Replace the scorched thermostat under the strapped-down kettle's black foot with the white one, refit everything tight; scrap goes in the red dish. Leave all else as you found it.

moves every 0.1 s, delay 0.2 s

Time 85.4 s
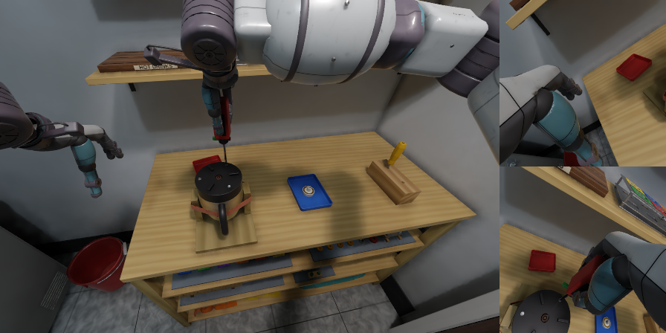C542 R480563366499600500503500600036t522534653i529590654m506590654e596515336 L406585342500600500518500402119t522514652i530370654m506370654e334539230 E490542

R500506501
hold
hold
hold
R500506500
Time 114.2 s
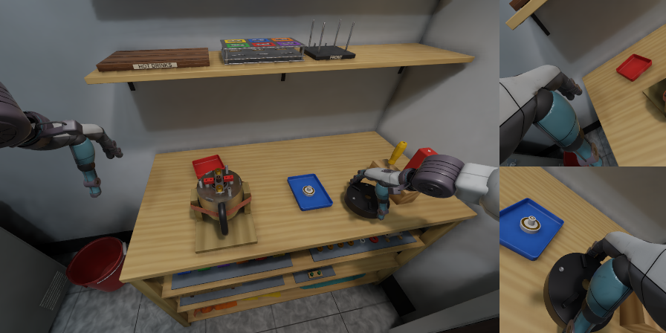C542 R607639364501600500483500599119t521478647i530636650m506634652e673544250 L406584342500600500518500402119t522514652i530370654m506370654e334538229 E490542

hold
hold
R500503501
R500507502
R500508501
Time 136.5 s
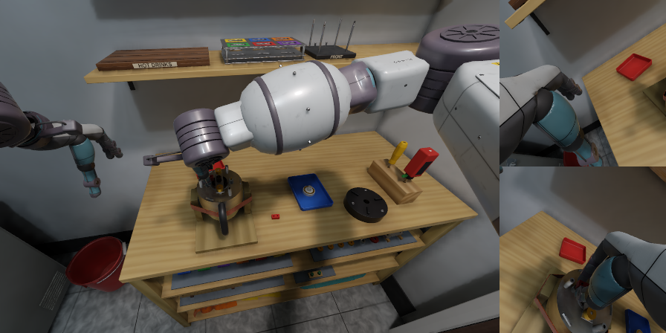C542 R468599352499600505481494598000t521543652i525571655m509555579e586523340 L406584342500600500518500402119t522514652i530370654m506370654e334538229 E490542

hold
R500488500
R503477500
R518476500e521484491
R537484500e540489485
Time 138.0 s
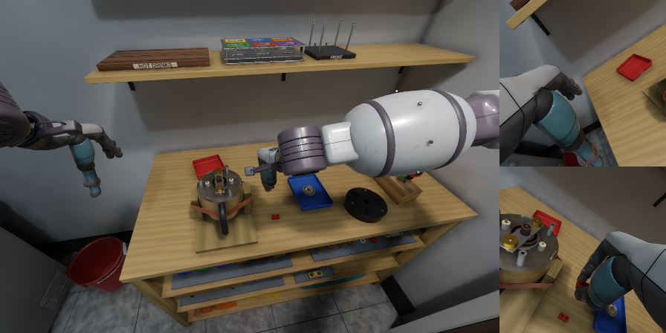C542 R515610353499600505481495598000t521543652i525571655m509556579e634532316 L406584342500600500518500402119t522514652i530370654m506370654e334538229 E490542

R540549500e526521471
R535546500e521519475
R522538500e510514487
R508529500
R501520500t506524491
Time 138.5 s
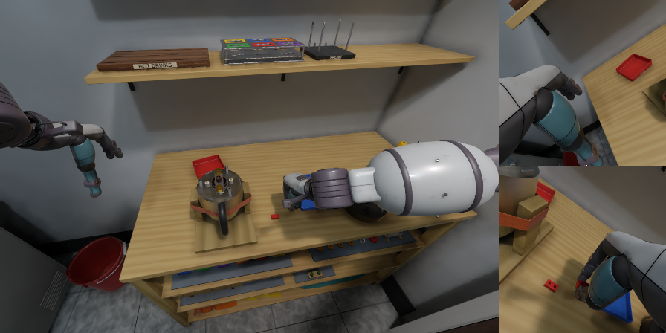C542 R536636354499600505481495598000t521543652i526571655m509556579e648543301 L406584342500600500518500402119t522514652i530370654m506370654e334538229 E490542

R499513500
R499508500
R500507500
R500506500
R500505501
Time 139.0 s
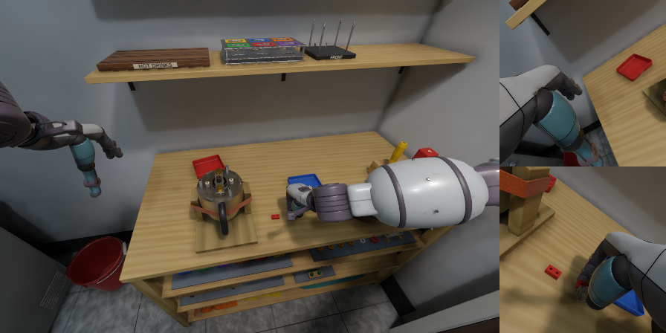C542 R539646354499600505481495598000t521543652i526571655m509556579e648548301 L406584342500600500518500402119t522514652i530370654m506370654e334538229 E490542

R500505501
hold
Rt507523491
hold
hold
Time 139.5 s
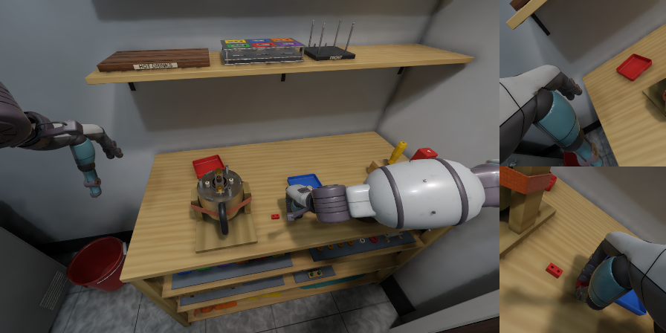C542 R538647354499600505481495598000t521544652i526571655m509556579e648548302 L406584342500600500518500402119t522514652i530370654m506370654e334538230 E490542

R501508501
R502511501
R502512500t503523492i503475489
hold
hold
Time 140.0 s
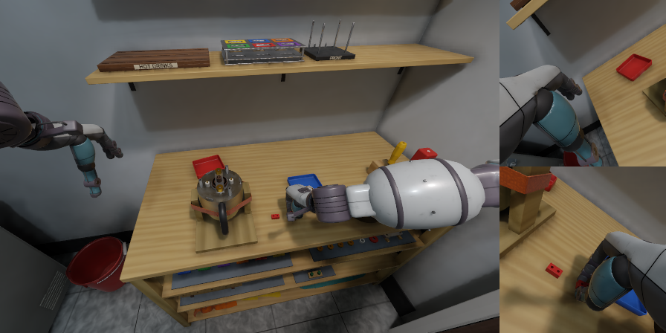C542 R539647355499600505481495598000t521543652i526570655m509556579e648549302 L406584342500600500518500402119t522514652i530370654m506370654e334538230 E490542

hold
R503508502t504516495i493481491
R503504502t502505498i496493497
R503503502t501499500i500501500
hold
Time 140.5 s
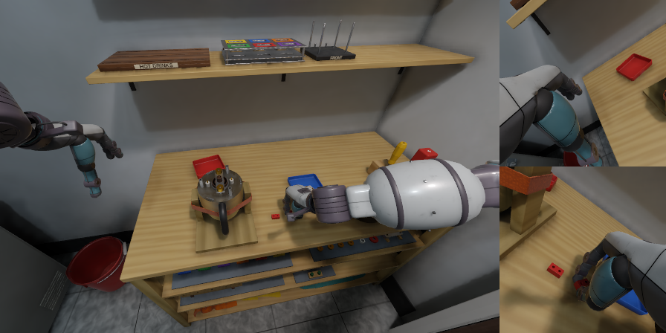C542 R538647354498600505481495598000t519544651i535568655m509556579e648549302 L406584342500600500518500402119t522514652i530370654m506370654e334538230 E490542

Rt501500500i502501500
Rt500499500
Rt500496501i498506500m500499504
Rt501490501i492512500m500498508
Rt501487502i488514500m500498509
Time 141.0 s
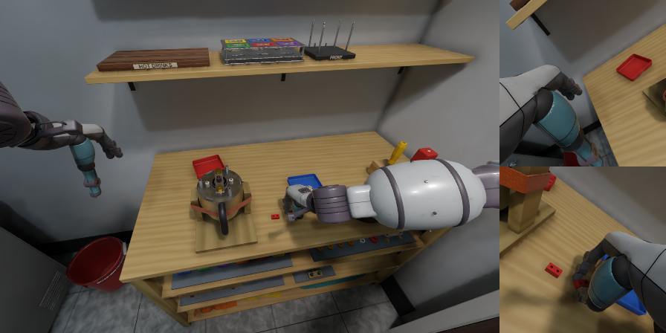C542 R539647354499600505481494598000t520543651i537570655m509556579e648549301 L406584342500600500518500402119t522514652i530370654m506370654e334538229 E490542

R501503500t501486502i490508500m500499509
Rt501486502i496501500
Rt501487502i498498500m500501504
Rt501488502
Ri498499500
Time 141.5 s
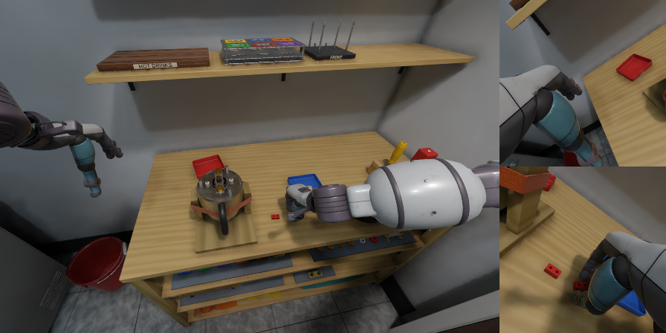C542 R539647355499600505481494598013t521535652i525583655m509554591e648549301 L406584342500600500518500402119t522514652i530370654m506370654e334538229 E490542

Rt500491502
hold
R501498498t500492502e500497500
R501489498e502493498
R500486500t500497501e502492498
R500491500t500507499
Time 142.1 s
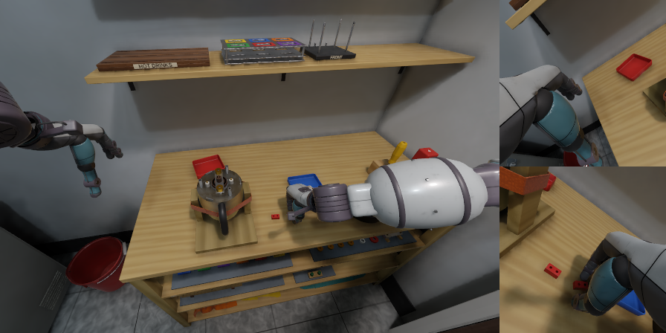C542 R539646354499600505481495598022t522526654i523581655m509555592e649548301 L406584342500600500518500402119t522514652i530370654m506370654e334538229 E490542

Rt500510499
R500500500
hold
hold
Ri500501500
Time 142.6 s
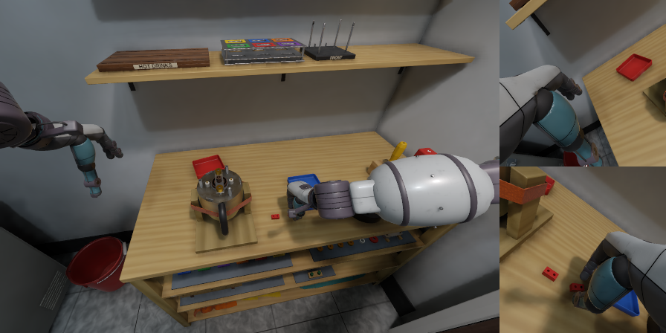C542 R539643354499600505481494598015t522533654i523581655m509555592e649546300 L406584342500600500518500402119t522514652i530370654m506370654e334538229 E490542

Rt499495501i499509502
Rt499479502i498525502
Rt500464501i499535500
Rt501460498i500534497
Rt500471496i500525496
hold
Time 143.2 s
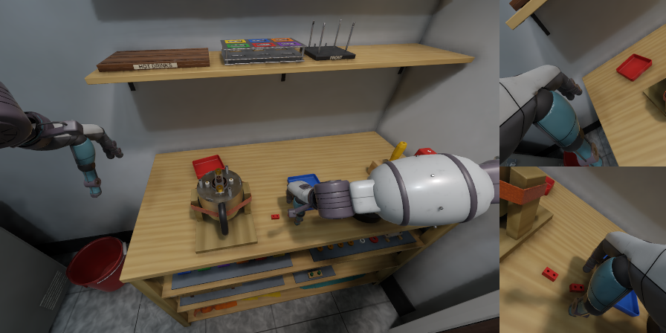C542 R539643354499600505481494598055t521508656i521611657m509555592e649546300 L406584342500600500518500402119t522514652i530370654m506370654e334538229 E490542

Rt500494498
hold
R499498500t500501501i500498501
R495487501500499500500t500505501i500495501
R488475502500497500500t500508501i500492501
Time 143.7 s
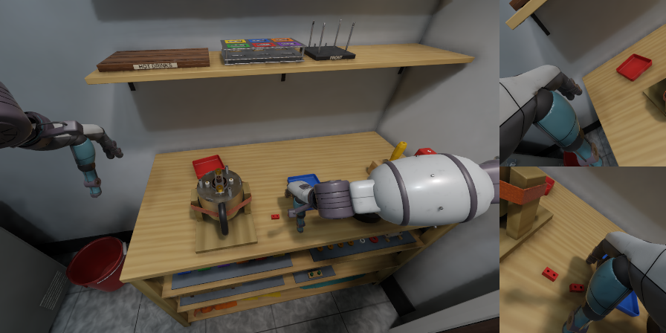C542 R539643354499600505482495598084t522487652i521627653m509555592e649546300 L406584342500600500518500402119t522514652i530370654m506370654e334538229 E490542

R476466504499493500500t500511501i500490500
R465461506499490500500t500512501i500490500e483480520
R457457508500489500500i500490500e477476526
R456457508500489499500i500490500e474475527
R456457507499488500500t500501498i500489495e475475524
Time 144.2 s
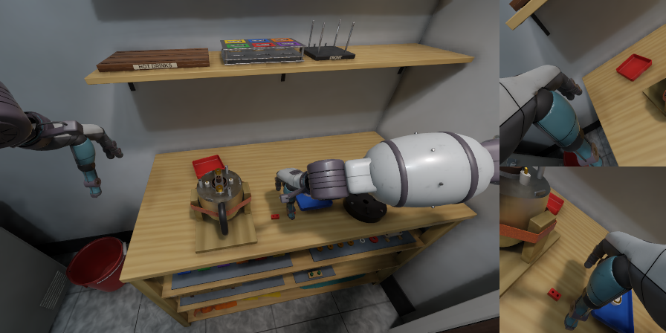C542 R527628356498600505471495596064t522500656i522614655m509555592e646541305 L406584342500600500518500402119t522514652i530370654m506370654e334538229 E490542

R456455507499488500500t500504499i501489489e473474523
R457456507499489500500t500508500i502490485e472474522
R455456508500488500500t500509498i503491485e471473521
R453462508499487501500t500510493i502491491e467476521
R449467509499487501500t502511486i502491496e464478522
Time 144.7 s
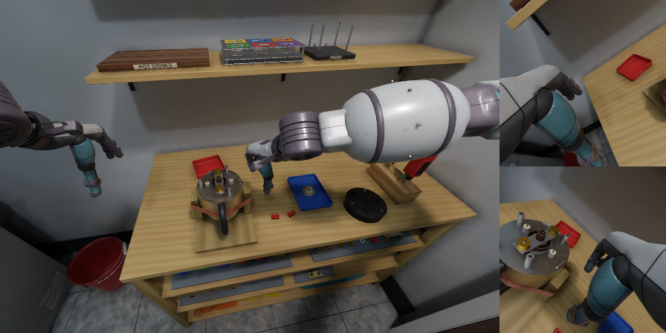C542 R505605360499600504452496588047t522508653i523595641m509555592e632527317 L406584342500600500518500402119t522514652i530370654m506370654e334538229 E490542

R447479509499486500500t502511482i501490500e459485524
R448487509500486500500t502510486i501495500e458489523
R462504506500490501500t500509493i500495500e470500517
R478510504500494501500t500509498i500497500
R492508502t500508500
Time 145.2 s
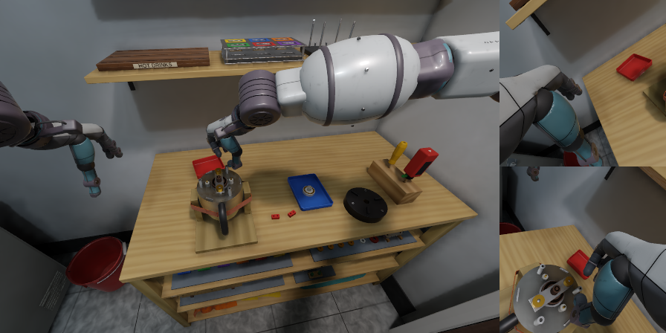C542 R479592363499600502432498573023t524525634i526582635m509555592e612516329 L406584342500600500518500402119t522514652i530370654m506370654e334538229 E490542

Rt500504500i500499500
Rt500502500
Rt500502500
Rt500500499
Rt501503498i501496498m500499499
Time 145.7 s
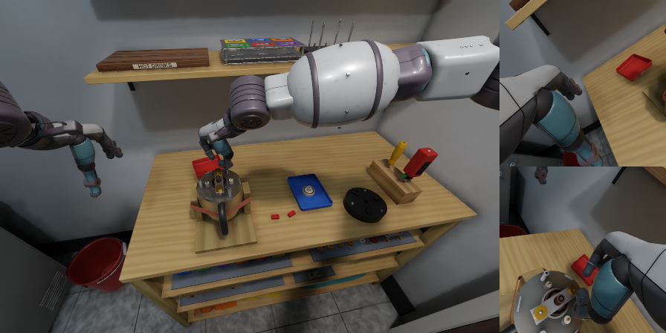C542 R475595364498600502430497571013t524534634i526580636m509555592e607518332 L406584342500600500518500402119t522514652i530370654m506370654e334538229 E490542

Rt500501500i500500499m500500501
Rt500501500i500498500m499500500
Rt500501501i500502501m500500501
Ri500501501
hold
R500502500
R500509500
R500515499
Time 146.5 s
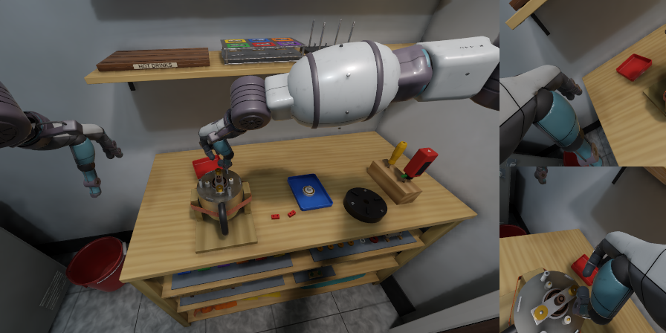C542 R475595364498600502430497571010t524536634i526579635m509554593e607518332 L406584342500600500518500402119t522514652i530370654m506370654e334538229 E490542

R500518499501500501500
R500516499
R501515499e500506501
R500511500
R500506500
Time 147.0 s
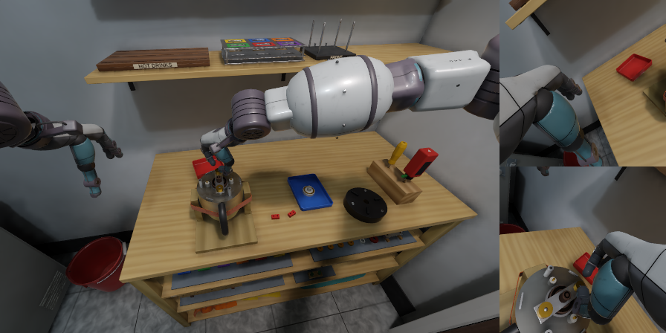C542 R475602364497600503430496571010t524537633i526579635m509554593e607523332 L406584342500600500518500402119t522514652i530370654m506370654e334538229 E490542

hold
R500500500
hold
Rt500502500i500498500
Rt500505500i501495500
R500501500
Rt500501500i501495500
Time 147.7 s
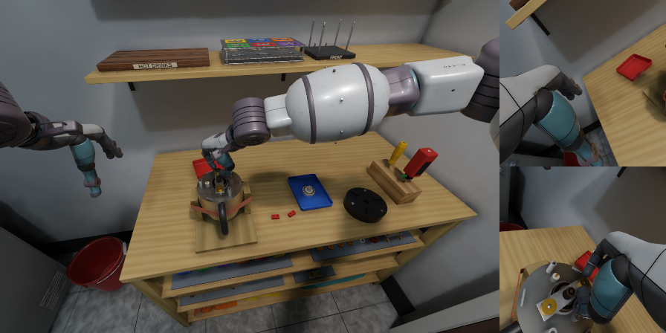C542 R475605364497600503430496571009t524537634i526578636m509554593e607524333 L406584342500600500518500402119t522514652i530370654m506370654e334538229 E490542

Rt500503498i500495498m500500499
Rt501512494i502487493m500500496
Rt503521489i504481488
Rt503522488i504480488m500500496
R500500500500498500500t503524488i505478488m500500496
R500501500500492500500m500500496
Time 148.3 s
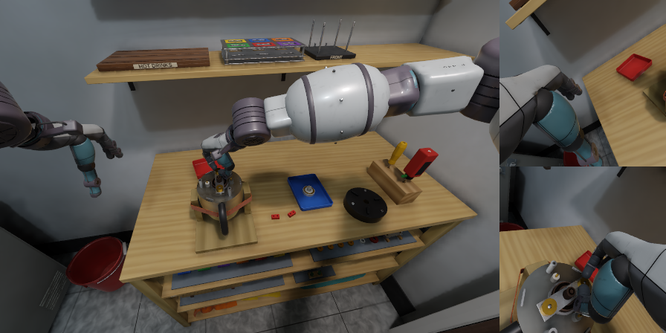C542 R475605364497600503430496571004t524540633i527575635m509554589e607524333 L406584342500600500518500402119t522514652i530370654m506370654e334538229 E490542

R500501501500484500500m500500496
R500501501500479500500i505478487m500500496
R499501501500476500500
R499502501500475500500t500523487m500500496
R499501501500475500500e499497500
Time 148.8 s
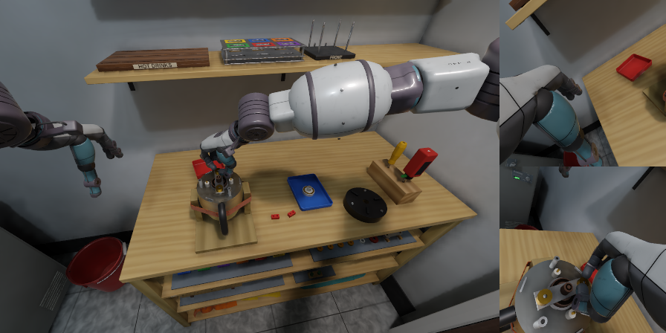C542 R475605364497600502416496553004t527541634i526575636m509555583e608523332 L406584342500600500518500402119t522514652i530370654m506370654e334538229 E490542

R498501501500475501500
R498501500500475501500t497522487i505477486m500501498
R498502500499477500500
R498502500499481500500
R498502499500488500500
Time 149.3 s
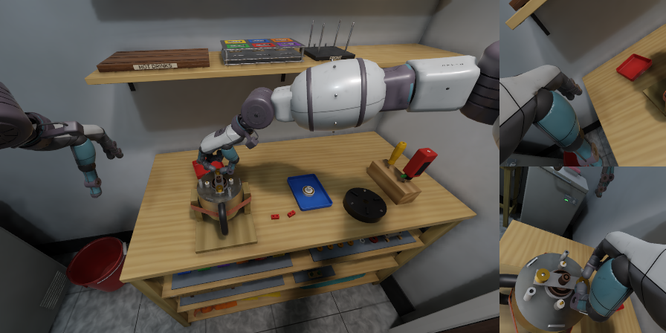C542 R474605364496600501401496513003t530541634i526575636m509555579e608524332 L406585342500600500519500402119t522514652i530370654m506370654e334538229 E490542

hold
hold
R499502499500500500500t498521488i504479486
R499501499500503500500t497511495i502489494e499493500
R499501498500507500500t500499500i499500500
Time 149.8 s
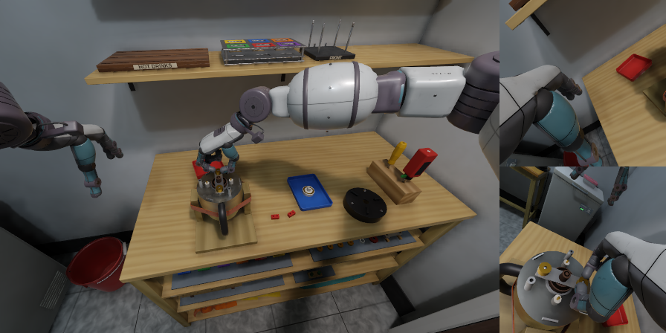C542 R474605364496600500400496499004t530541634i527574636m509556579e607530333 L406585342500600500518500402119t522514652i530370654m506370654e334538229 E490542

R499501498500509500500i498501500
R500501499500511500500t501499500
R500501500500516500500i500502500
R500501499500522500500t501499500i500502500
R500501499500526500500t501496500i499505500e503498498
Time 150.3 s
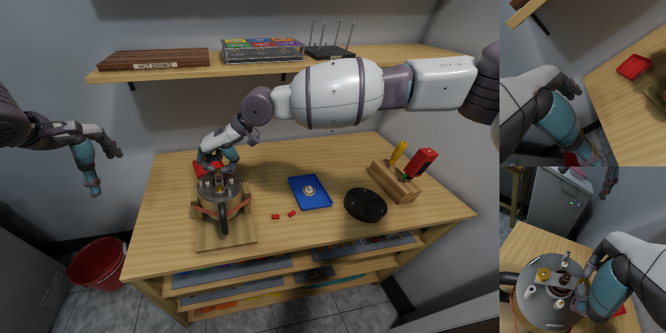C542 R474605364496600500401496514006t529539634i526575636m509556579e608525332 L406584342500600500518500402119t522514652i530370654m506370654e334538229 E490542

R501501498500528500500t501496500e508521499
R502501500501529500500t500497500m500499502
R502499501501530500500t497500500m500499507
R500498500501524500500t496502500i500500499m500498509
R499499500501513500500t496502499i500499499m500499509
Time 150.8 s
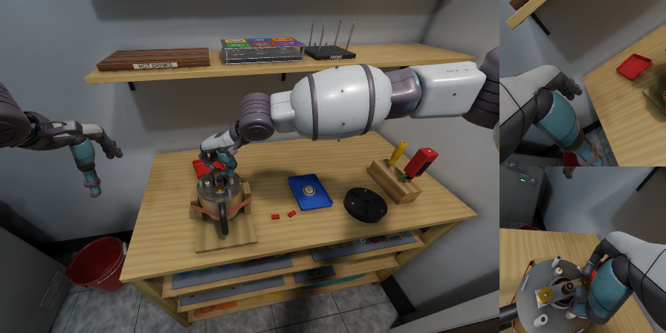C542 R475605364497600502419496558013t530535634i526581636m509555580e610526332 L406584342500600500518500402119t522514652i530370654m506370654e334538229 E490542

Rt497501500m500500507
Rt498500500m500501505
hold
R500500500
Rt500501500i500498500
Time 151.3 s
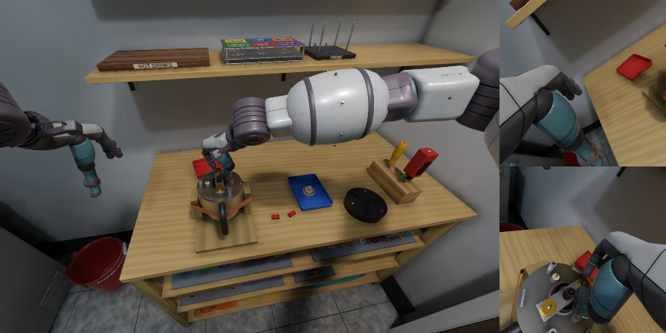C542 R475605364497600503430496571010t525537633i526580635m509554592e608528333 L406584342500600500518500402119t522514652i530370654m506370654e334538229 E490542

Rt500504500i501495500
R500501500
Rt500504500i501495500
Rt500498499i500495500
Rt501506496i501493496m500500499
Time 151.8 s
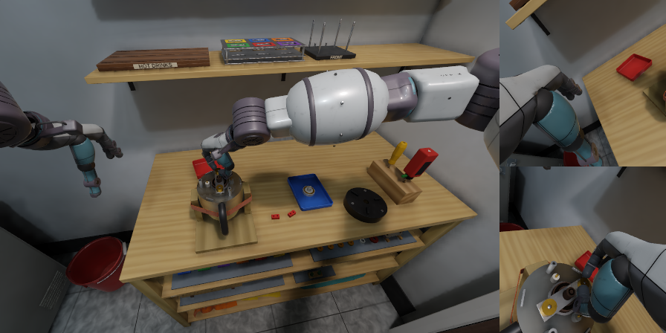C542 R475605364497600503430496571006t524539634i527576635m509554592e608528333 L406584342500600500518500402119t522514652i530370654m506370654e334538229 E490542

Rt502515492i503485491m500500496
Rt502523489i504480487
R500500499500499500500m500500496
R500501499500492500500t502523489i504478487m500500496
R499501500500485500500m500500496
R499501500500479500500m500500496
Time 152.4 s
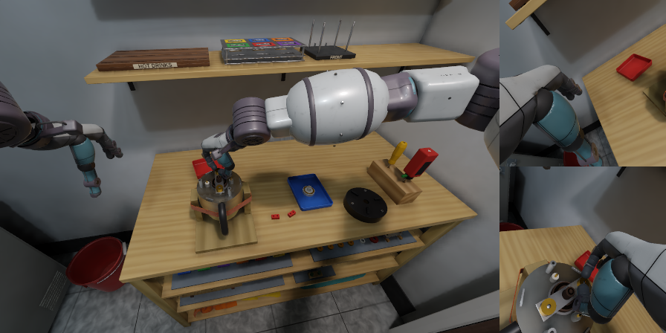C542 R475605364497600503430496571004t525540633i529574635m509554588e608528333 L406584342500600500518500402119t522514652i530370654m506370654e334538229 E490542

R500501501500476500500m500500496
R499502501500475500500
R499501501500475500500m500500496
R498501501500475500500e497503502
R498501501500475500500
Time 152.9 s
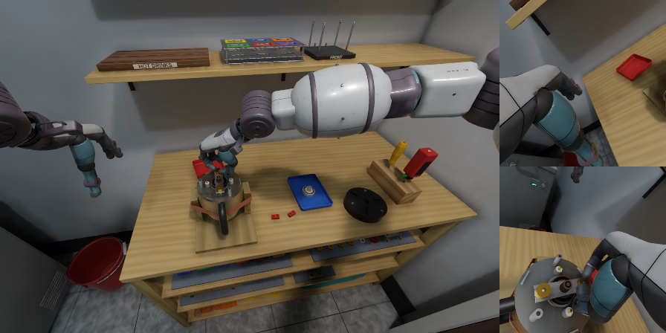C542 R475605364497600502409496542004t526540633i527574636m509555582e610526332 L406584342500600500518500402119t522514652i530370654m506370654e334538229 E490542

R498501501500477501500i505477486m500501499
R499501501500481501500
R499501501500488500500e495508503
hold
hold
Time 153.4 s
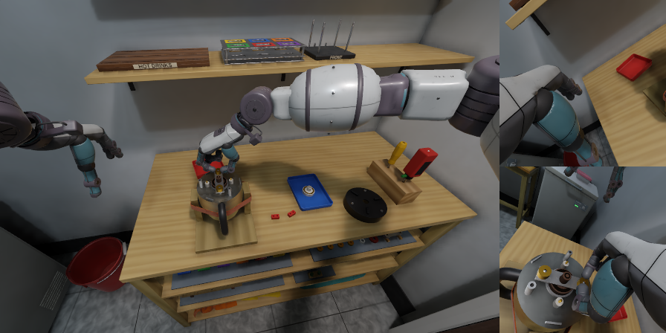C542 R474605364496600500400496503004t526540633i527574636m509555579e608532333 L406584342500600500518500402119t522514652i530370654m506370654e334538229 E490542

hold
R500501500500504500500t500518491i504483489
R500501500500508500500t500506497i501494497
R500501499500509500500t500499500i499500500
R500501498500511500500
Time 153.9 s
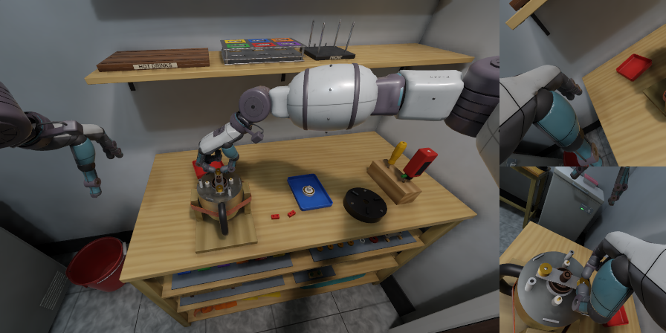C542 R474605364497600500400497501004t526540634i528574636m509555579e608531333 L406584342500600500518500402119t522514652i530370654m506370654e334538229 E490542

R500501500500517500500t502499500i499502500
R501501500500524500500t502499500i499502500
R501501499500528500500t502497500i499504500e504500498
R501500499500530500500t501495500i498505500
R501501499501531500500
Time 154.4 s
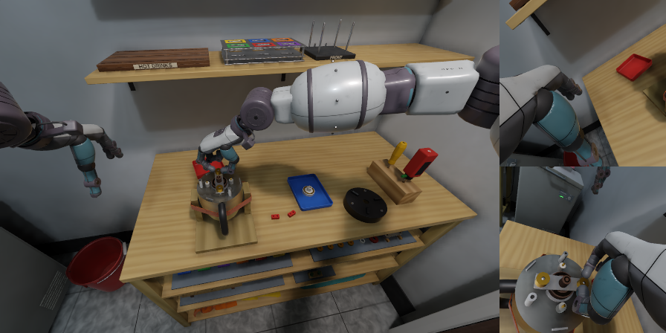C542 R474605364497600501404497528007t526538633i527576636m509555579e609526332 L406584342500600500518500402119t522514652i530370654m506370654e334538229 E490542

R500498500501530500500t499499500m500500501
R500500500501521500500t499502500m500499507
Rt498503500i500500499m500498509
R500500500501502500500i500499499m500498509
Rm500500507
